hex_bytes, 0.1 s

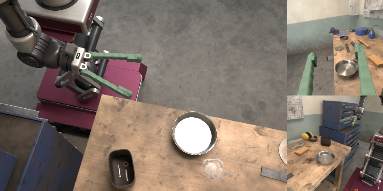R -26 644 326, 96 14 -22, -22 -6 -97, 96. Camera 932, 0 92 39, 100 0 0

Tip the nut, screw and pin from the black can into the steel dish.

7528D782B75E78E85F000
